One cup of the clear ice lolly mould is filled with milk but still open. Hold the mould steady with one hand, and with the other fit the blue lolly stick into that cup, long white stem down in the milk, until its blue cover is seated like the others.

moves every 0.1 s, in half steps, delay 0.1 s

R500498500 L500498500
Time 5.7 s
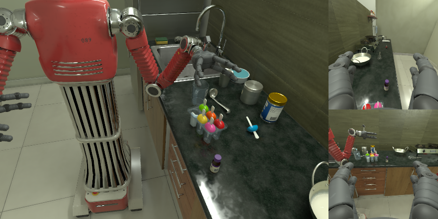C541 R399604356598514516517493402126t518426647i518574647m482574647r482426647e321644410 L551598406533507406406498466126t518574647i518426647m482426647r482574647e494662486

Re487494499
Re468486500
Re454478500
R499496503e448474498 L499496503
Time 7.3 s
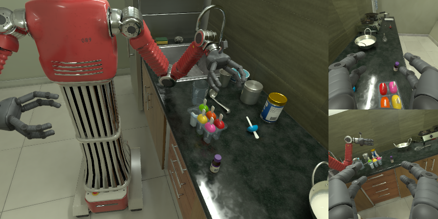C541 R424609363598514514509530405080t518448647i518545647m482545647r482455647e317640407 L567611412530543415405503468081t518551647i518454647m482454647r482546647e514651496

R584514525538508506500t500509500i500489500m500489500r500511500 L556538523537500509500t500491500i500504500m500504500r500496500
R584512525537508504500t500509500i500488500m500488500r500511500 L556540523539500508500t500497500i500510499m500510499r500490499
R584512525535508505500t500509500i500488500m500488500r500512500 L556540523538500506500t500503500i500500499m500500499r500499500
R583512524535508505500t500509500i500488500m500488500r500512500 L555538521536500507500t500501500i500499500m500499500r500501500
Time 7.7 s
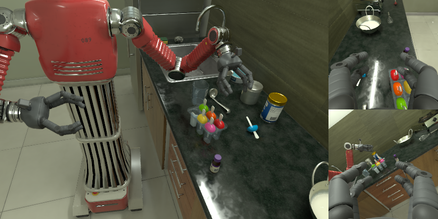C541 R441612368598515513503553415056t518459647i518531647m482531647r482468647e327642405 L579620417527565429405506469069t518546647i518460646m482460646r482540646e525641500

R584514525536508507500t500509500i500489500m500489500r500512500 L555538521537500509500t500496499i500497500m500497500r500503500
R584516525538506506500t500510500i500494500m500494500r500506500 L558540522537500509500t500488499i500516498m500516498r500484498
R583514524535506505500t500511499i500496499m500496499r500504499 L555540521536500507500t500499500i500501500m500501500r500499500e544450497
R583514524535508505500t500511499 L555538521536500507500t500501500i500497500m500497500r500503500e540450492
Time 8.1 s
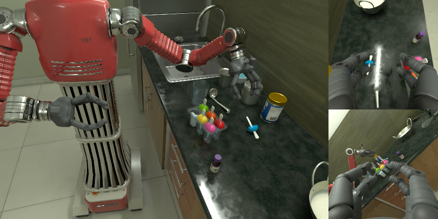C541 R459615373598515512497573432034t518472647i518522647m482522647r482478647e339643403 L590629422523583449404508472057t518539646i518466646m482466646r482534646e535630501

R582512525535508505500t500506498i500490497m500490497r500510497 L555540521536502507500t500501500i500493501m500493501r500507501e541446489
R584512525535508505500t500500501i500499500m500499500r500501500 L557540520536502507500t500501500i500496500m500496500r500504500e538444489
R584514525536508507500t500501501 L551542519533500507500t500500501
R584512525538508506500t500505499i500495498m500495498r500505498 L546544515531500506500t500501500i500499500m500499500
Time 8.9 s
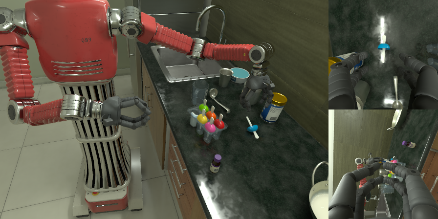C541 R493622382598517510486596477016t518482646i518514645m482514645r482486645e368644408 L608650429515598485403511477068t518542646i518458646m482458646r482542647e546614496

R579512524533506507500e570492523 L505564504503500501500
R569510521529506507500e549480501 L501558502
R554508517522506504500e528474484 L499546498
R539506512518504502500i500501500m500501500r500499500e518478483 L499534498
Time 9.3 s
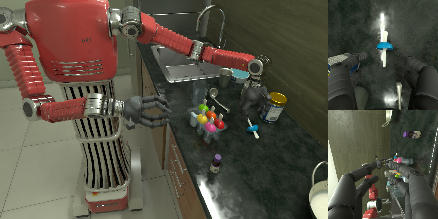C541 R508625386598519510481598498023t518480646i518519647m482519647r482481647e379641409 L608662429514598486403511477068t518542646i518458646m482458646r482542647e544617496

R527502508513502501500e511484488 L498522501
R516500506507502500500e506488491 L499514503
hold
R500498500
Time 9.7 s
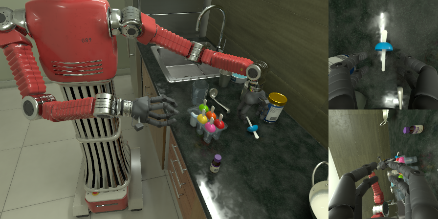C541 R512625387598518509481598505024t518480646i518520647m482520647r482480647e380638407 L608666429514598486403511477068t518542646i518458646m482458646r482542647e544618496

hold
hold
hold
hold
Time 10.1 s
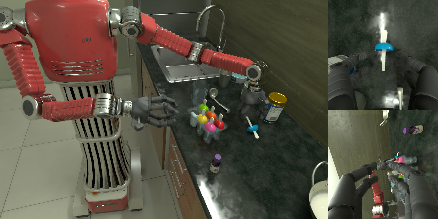C541 R512625387598518509481598505024t518480646i518520647m482520647r482480647e380638407 L608666429514598486403511477068t518542646i518458646m482458646r482542647e544618496

R498496501 L498496501
R498494501 L498494501
hold
hold
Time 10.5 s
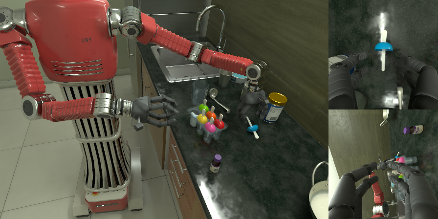C541 R512625387598518509481598505024t518480646i518520647m482520647r482480647e380638407 L608665429515598486403511477068t518542646i518458646m482458646r482542647e544618496

hold
L502504499
R499498503 L503512498
L507522493500502500500
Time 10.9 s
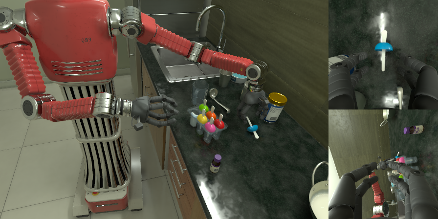C541 R512625387598518509481598505024t518480646i518520647m482520647r482480647e380638407 L609667429515598486403511477068t518542646i518458646m482458646r482542647e544619496

L509530492
L509532492e499510484
L506530494
L504526495
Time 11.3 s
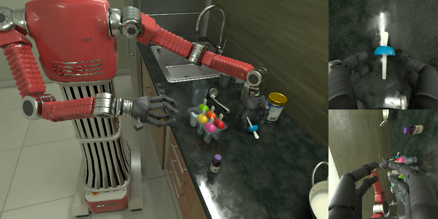C541 R512625387598518509481598505024t518480646i518520647m482520647r482480647e380639407 L610673427514598486403511478068t518542646i518458646m482458646r482542647e544620493

L505520497t500498500i500502500m500502500r500498500
L503516498t500495500i500505500m500505500r500495500
L502510499t500491500i500509500m500509500r500491500
Lt500489500i500511500m500511500r500489500
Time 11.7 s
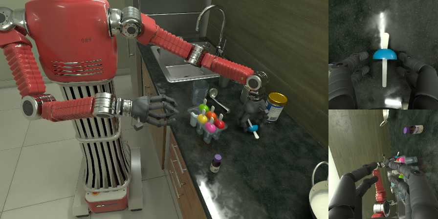C541 R511625387598518509481598505024t518480646i518520647m482520647r482480647e380638407 L611676426514598486403511478059t518538646i518462646m482462646r482540646e544620491

Lt500498500i500503500m500503500r500495500
Lt500495499i500508499m500508499r500489499
Lt500491498i500513497m500513497r500483498
Lt500490498i500514497m500514497r500483498
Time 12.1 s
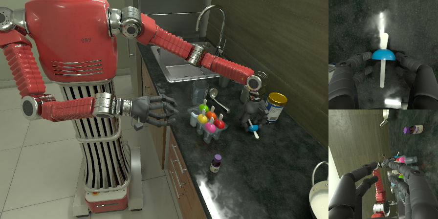C541 R512625387598518509481598505024t518480646i518520647m482520647r482480647e380639407 L611677426514598486403510478045t518531646i518470646m482473645r482530645e544620491

Lt500490498i500513497m500511498
Lt500489498i500513498m500507499r500493499
Lt500490499m500503500
Lt500493499i500509499m500498501r500501501
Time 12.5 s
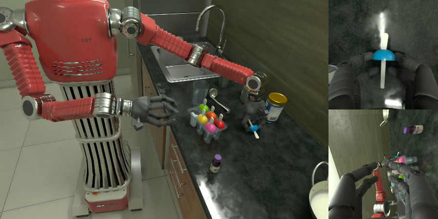C541 R512625387598518509481598505024t518480646i518520647m482520647r482480647e380639407 L611677426514598486403511478041t518529646i518472646m482484643r482518644e544620492

Lt500495499i500506499m500495501r500505501
Lt500497500i500504500m500493502r500507502
Li500503500m500494502r500506502
Lt500498500i500502500m500494501r500505501
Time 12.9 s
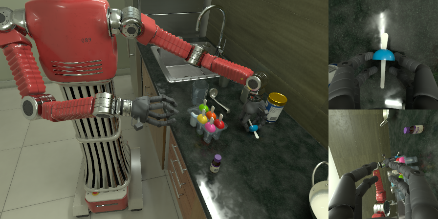C541 R512625387598518509481598505024t518480646i518520647m482520647r482480647e380639407 L611677426514598486403511478041t518529647i518472646m482477645r482523645e544620492

L499498503t500499500i500501500m500496501r500505501
R503500501 L499492503m500497501
R506500501 L498480501i500501500
Re498490489 L497466499m500498500r500502500
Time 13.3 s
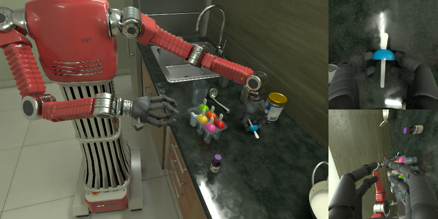C541 R512625387598518509481598505024t518480646i518520647m482520647r482480647e381638407 L611676426514598486403511478043t518530647i518471647m482473647r482527646e544620492

R503498501 L493448497i500501500
R502498499e493488483 L489434498r500501500e504488507
R504498502501500502500 L483422497i500503499m500501500e507486507
R504498502 L478414496t500497500i500505499m500503500r500498500e507482507
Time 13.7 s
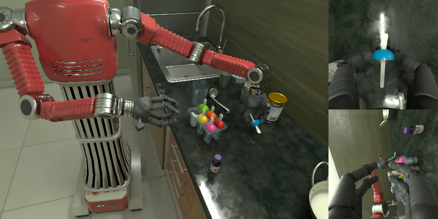C541 R513625387598519509481598505024t518480646i518520647m482520647r482480647e380636405 L609664426515598486403511478044t518530647i518470647m482472646r482528646e545617494

R504498502 L474408493t500496499i500506498m500504499r500496499e509478503
R504498502 L468408492500502500500t500495499i500507499m500504499e508480502
R506500501 L462416490498504501500t500496499i500505500m500502500r500498500e507486500
L452428486497506502500m500499500r500500501e504492502
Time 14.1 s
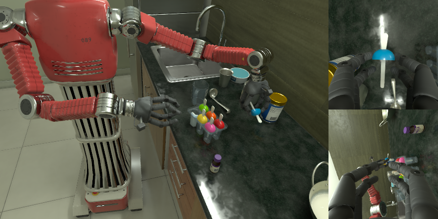C541 R514626387598519510480598505024t518480646i518520647m482520647r482480647e381636405 L602646424515598485403511479043t518529647i518471647m482476646r482525645e546614494

R506498501 L440444485493510504500t500497500i500503500r500502501e501490516
L427456481492514506500i500503499m500498500e500484529
R504498502 L413470479489520505500t500498499e495492532
R504500502 L407482476487522506500t500498499i500503499r500501500e489508527
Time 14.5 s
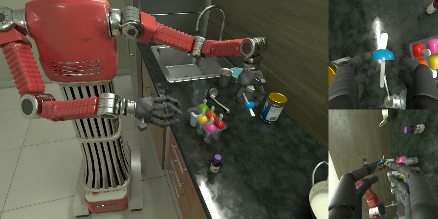C541 R515626387598519509480598505024t518480646i518520647m482520647r482480647e382635405 L588637420511597479401508487043t518529647i518470647m482474646r482526646e546611499

R506500501 L401488475486522507500m500499500r500501500e489508527
R506500501 L406488474487522509500m500499501e490508521
R506498501e501494494 L406488474487522509500t500498500r500501500
R506498501e499488488 L403486474486522507500i500502500
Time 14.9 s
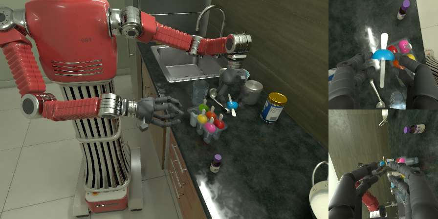C541 R516626387598519509480598505024t518480646i518520647m482520647r482480647e383635405 L568634414502595469400503503043t518530647i518470647m482473646r482527646e544614503

Re497488488 L406486474487522506500
R503498501 L403486474486522507500
R504498502e500492493 L404486475486522507500
R504500502 L410488476487520506500
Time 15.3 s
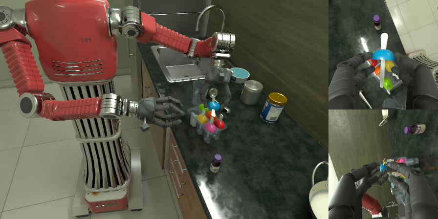C541 R517626387598519509480598505024t518480646i518520647m482520647r482480647e382633403 L548632409493591460402500518044t518529647i518470647m482473647r482528646e542618503

R503500501 L425488481490518507500m500499500
R503498501 L438490483492516506500
R504498502 L457492490493510504500
R504498502 L472494495495506503500
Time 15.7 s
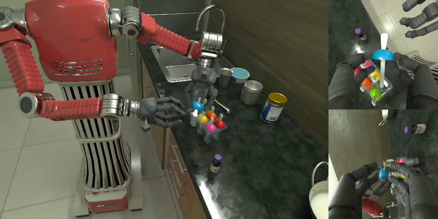C541 R518626387598519509480598505024t518480646i518520647m482520647r482480647e383632403 L535630405486589456404498528044t518530647i518470647m482473647r482528646e542619502

L486496497
hold
hold
hold
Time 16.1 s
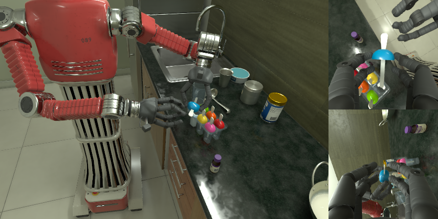C541 R518627387598519509480598505024t518480646i518520647m482520647r482480647e383632403 L533630405484588455404498529044t518530647i518470647m482472647r482528646e542620502

hold
Re490482478
Re484462458
Re482446447
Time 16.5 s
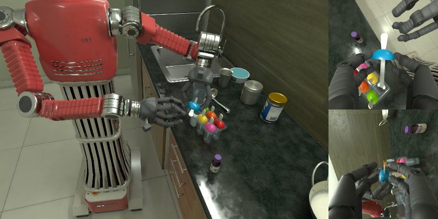C541 R518627387598519509480598505024t518480646i518520647m482520647r482480647e381629399 L533630405484588455404497529044t518530647i518470647m482472647r482528646e542620502

Re485442452
Re489440455
Re492438460
Re495436465
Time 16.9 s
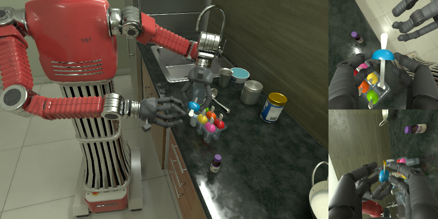C541 R518627387598519509480598505024t518480646i518520647m482520647r482480647e379617390 L533630405484588455404497529044t518530647i518470647m482472647r482528646e542620502

Re502434470
Re505436475
Re505444482
hold
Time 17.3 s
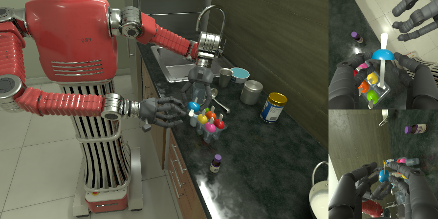C541 R518627387598519509481598505024t518480646i518520647m482520647r482480647e379604384 L533630405484588455404498529044t518530647i518470647m482472647r482528646e542620502

hold
Re504478495
hold
hold
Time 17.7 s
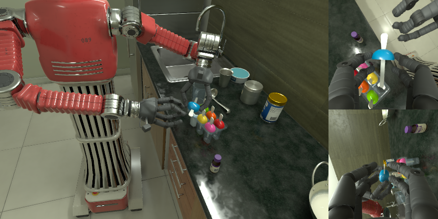C541 R518627387598519509480598505024t518480646i518520647m482520647r482480647e380600383 L533630405484588455404497529044t518530647i518470647m482472647r482528646e542620502

hold
R505500504500502500500
R514504507501506502500
R527508511501508502500e533474509
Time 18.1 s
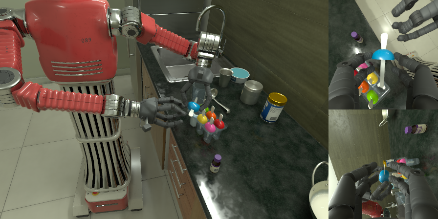C541 R519627388598519508480598506024t518480646i518520647m482520647r482480647e382597383 L533630405484588455404498529044t518530647i518470647m482472647r482528646e542620502

R534508511500510500500e542480515
R534510508500508500500
R532504505t500501500i500498500m500498500r500502500
R522504504t500505500i500495500m500495500r500505500
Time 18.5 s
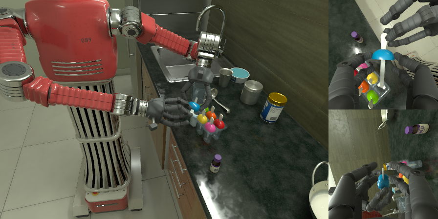C541 R526629389598520503480598507024t518480646i518520647m482520647r482480647e389596387 L533630405484588455404498529044t518530647i518470647m482472647r482528646e542620502

R514500503i500495500m500495500r500505500
Rt500505500i500495500m500495500r500505500
Rt500505500i500495500m500495500r500505500
R501498502t500504500i500495500m500495500r500505500
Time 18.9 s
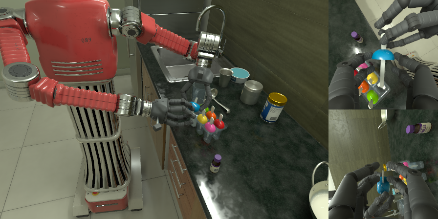C541 R528630389598520503480598507012t518487646i518514647m482514647r482486647e391597388 L533630405484588455404498529044t518530647i518470647m482472647r482528646e542620502

Rt500505500i500495500m500495500r500505500
Rt500505500i500495500m500495500r500505500
Rt500505500i500495500m500495500r500505500
Rt500505500i500495500m500495500r500506500
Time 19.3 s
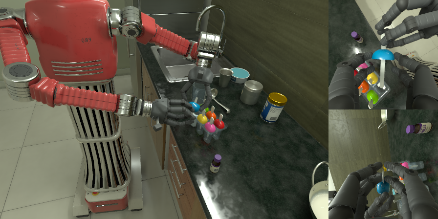C541 R528630389598520503480598507000t518493646i518508647m482509647r482491647e391597388 L533630405484588455404498529044t518530647i518470647m482472647r482528646e542620502

Rt500501499i500496498m500496498r500504498
Rt500504497i500492495m500491495r500509495
Rt500503498i500494496m500492496r500507496
Rt500501499i500497499m500495498r500504498
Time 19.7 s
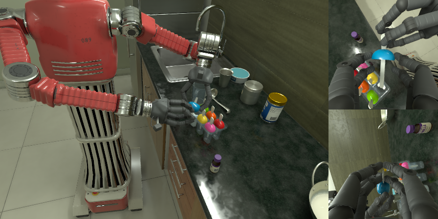C541 R528630389598520503480598507000t518494646i518506646m482508646r482492646e391597388 L533630405484588455404497529045t518530647i518469647m482472647r482528646e542620502

Rm500496498
Ri500497499 Lt500499500
Rr500505498 Li500501500
Lt500500499i500499500
Lt500501500m500499500r500501500
Li500499500m500498500r500502500
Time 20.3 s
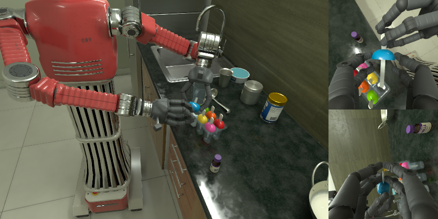C541 R528630389598520503480598507000t518493646i518506646m482508646r482492647e391597388 L533630405484588455404498529047t518531647i518468647m482472647r482528646e542620502

Lt500501500i500499500
Lt500503500i500497500m500496500r500504500
Lt500506500i500494500m500492500r500507500
Lt500508500i500491499m500489500r500510500
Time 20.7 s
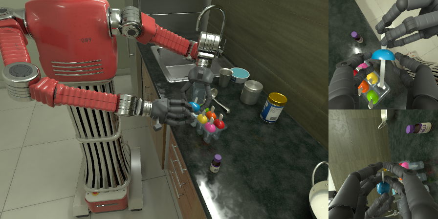C541 R528630389598520503480598507000t518493646i518506646m482508646r482492647e391597388 L533630405484588455404498529051t518533647i518467647m482469647r482531646e542620502

Lt500510500i500490499m500488500r500512500
Lm500491500r500510501
Lr500506500
hold
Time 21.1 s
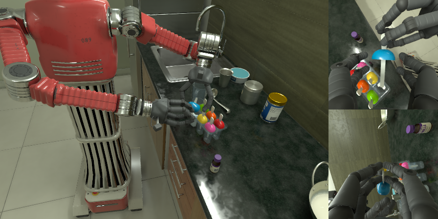C541 R528630389598520503480598507000t518493646i518506646m482508646r482492647e391597388 L533630405484588455404498529071t518544647i518457646m482457647r482543647e542620502

hold
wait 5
L501494504
L501492509
L503488512
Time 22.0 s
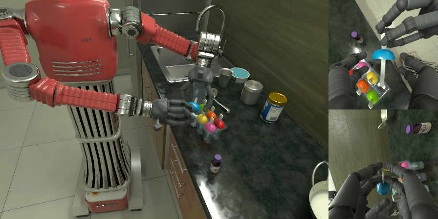C541 R528630389598520503480598507000t518493646i518506646m482508646r482492647e391597388 L533629405484588455404498529072t518544647i518456646m482456647r482544647e541620502

L506484516
R494498502 L507480522
R488496501 L508476526t500502500i500498500m500498500r500502500
R478492500 L509474528t500505500i500494500m500494500r500505500
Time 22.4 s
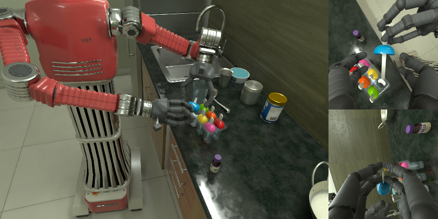C541 R527630389598520503480598507000t518493646i518506646m482508646r482492647e390596388 L535626409484588455404497529073t518545647i518456646m482456647r482544646e541621503

R468490500 L511474527502498499500t500508500i500491500m500491500r500509500e503486515
R461488500 L514480524504494499500t500510500i500489500m500489500r500511500e506478520
R456488503496498501500 L516484520504490499500t500511500i500489500m500489500r500512500e507476517
R460486505488496501500 L518492512507484500500t500511500i500489500m500489500r500511500e507482510
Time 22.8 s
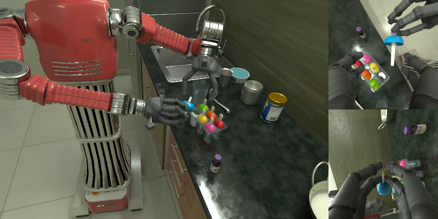C541 R520628389598520503480598506000t518493646i518506646m482508646r482492647e384591383 L538622414486589456403497525096t518556647i518444647m482444647r482556647e541617506

R468486507481494501500 L521500506510480501500t500511500i500489500m500489500r500511500
R479484512476492499500 L522508500512476499500t500510500i500490500m500490500r500510500
R487484513469490501500 L523512499512476499500
R492482517465488502500 L524514496513474501500
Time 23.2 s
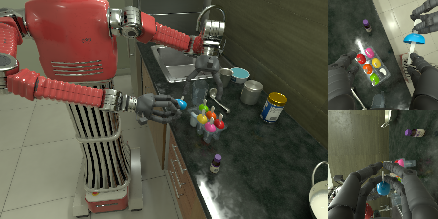C541 R515625391598521505480597489000t518493646i518506646m482508646r482492647e381583381 L542624414492592461401496510121t518569647i518432647m482431647r482569647e543614506

R495482518465488502500 L526514495513472501500
R494486516464488500500 L524516493513472501500
R494484516464488500500 L524514493512474499500
R492484517464488500500 L523514494513472498500
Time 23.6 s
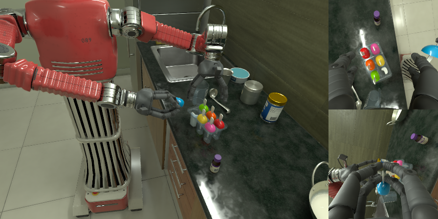C541 R514623394597523507481591463000t518493646i518506646m482508646r482492647e383574382 L548628413498595469401495490123t518570647i518431647m482431647r482570647e546610504

R492482517465488502500 L526514495513472498500
R493484519463488503500e514440514 L524516496513472501500
R495482518462488501500e519440518 L524516493513474501500
R495484518464488500500e515444519 L523518494512476499500
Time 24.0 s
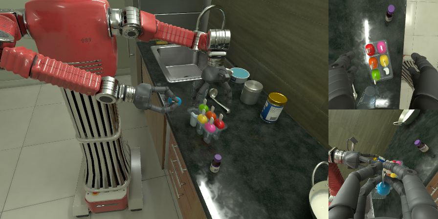C541 R512620398596526509484578440000t518493646i518506646m482508646r482492647e385563384 L553631412503598478404497471123t518570647i518431647m482431647r482570647e548605500

R494484516464488500500e516448520 L521520496509478499500
R492484517465488502500e512454518 L517520496507480500500
R492484517465490502500e507464514 L512520499507484500500
R492482517464490500500e503468512 L509518499504490499500
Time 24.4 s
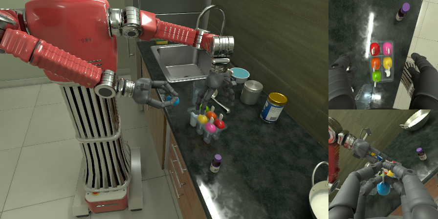C541 R511617401595529510489561421000t518493646i518506646m482508646r482492647e387553388 L557636411506599486410499457123t518570647i518431647m482431647r482570647e550601498

R494484516464488500500e506466516 L506516498504494499500
R495484518465488502500e509462521 L503512501503496501500
R495484518463488503500e510462522 L501508502
R494484516467490501500e506466520 L501504502
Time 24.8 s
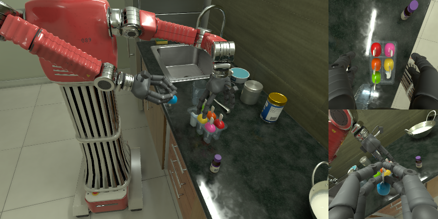C541 R510614404594533510496539408000t518493646i518506646m482508646r482492647e389546392 L557639411506599488411500454123t518570647i518431647m482431647r482570647e550601498

R495488511478492500500e503478512
Re501492504
hold
R500498500500500500500
